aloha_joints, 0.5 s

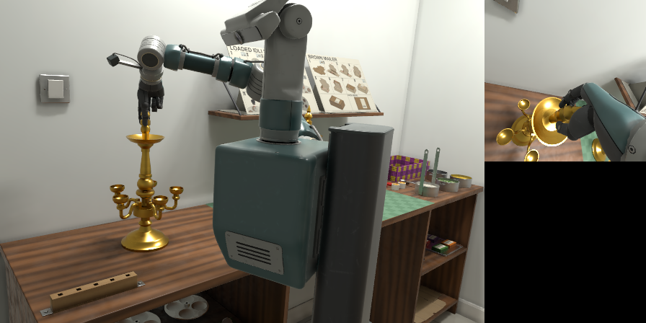R joints 131 40 -113 83 83 -94 81, 613 -251 395, 1 1 -100, 70 -71 0, 27, tips 15 24 124, 25 65 126, 6 67 126, -10 41 56, -22 41 51. Torso joints 678. Base. Camera -235 632 534, 48 -85 -21, -86 -50 5
[2.288, 0.704, -1.965, 1.453, 1.444, -1.634, 1.410, 0.28, 0.015, 0.024, 0.124, 0.025, 0.065, 0.126, 0.006, 0.067, 0.126, -0.010, 0.041, 0.056, -0.022, 0.041, 0.051, 0.678, 0.000, 0.000, 0.000]

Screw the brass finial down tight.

[2.170, 0.930, -1.759, 1.418, 1.771, -1.268, 0.198, 0.38, 0.015, 0.021, 0.124, 0.023, 0.072, 0.126, 0.006, 0.073, 0.125, -0.010, 0.040, 0.062, -0.022, 0.040, 0.058, 0.678, 0.000, 0.000, 0.000]
